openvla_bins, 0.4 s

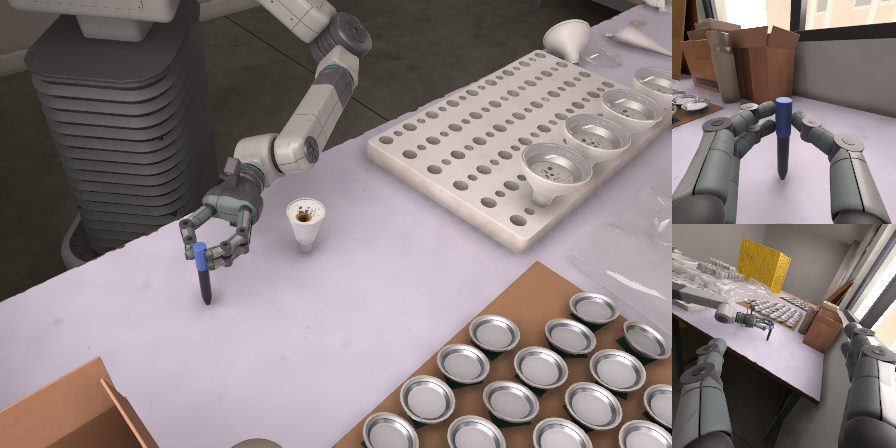R -602 -274 816, 87 41 -26, -39 26 -88, 126, tips 0 -75 146, 12 74 147, -12 74 147. L -190 42 822, -27 66 -70, -96 -20 17, 14, tips 0 16 145, 12 -16 146, -12 -15 146. Camera 709, 6 -73 -68

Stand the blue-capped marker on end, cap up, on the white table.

128 128 128 128 128 128 255 128 128 128 128 128 128 128 128 128 128 127 127 128 128 128 34 128 132 129 128 124 129 128 124 129
